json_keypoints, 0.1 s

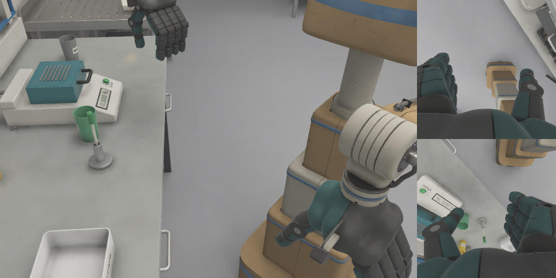R 358 -498 281, 6 11 -99, -4 99 11, 103, tips 0 -69 181, 43 60 184, 14 60 184, -14 60 184, -43 60 184. L 652 241 221, 0 0 -100, 0 -100 0, 156, tips 0 97 180, 43 -93 183, 14 -93 183, -14 -93 183, -43 -93 183. Camera 1064 325 783, -59 -51 -63, -66 75 0
{"right": {"points": [350.7, -511.5, 400.4, 360.1, -558.9, 274.5, 355.1, -436.7, 288.3], "thumb": [0.0, -68.7, 180.7], "index": [42.7, 60.2, 183.6], "middle": [14.2, 60.2, 183.6], "ring": [-14.2, 60.2, 183.6], "little": [-42.7, 60.2, 183.6]}, "left": {"points": [652.6, 241.0, 341.4, 652.3, 153.1, 221.2, 652.4, 329.5, 221.6], "thumb": [0.0, 96.6, 180.2], "index": [42.7, -93.4, 183.4], "middle": [14.2, -93.4, 183.4], "ring": [-14.2, -93.4, 183.4], "little": [-42.7, -93.4, 183.4]}}

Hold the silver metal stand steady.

{"right": {"points": [345.2, -505.3, 359.3, 361.2, -537.6, 233.8, 356.2, -435.9, 249.3], "thumb": [0.0, -57.8, 180.7], "index": [42.7, 48.2, 183.6], "middle": [14.2, 48.2, 183.6], "ring": [-14.2, 48.2, 183.6], "little": [-42.7, 48.2, 183.6]}, "left": {"points": [652.5, 240.6, 341.6, 652.4, 152.6, 221.4, 652.4, 329.0, 221.7]}}
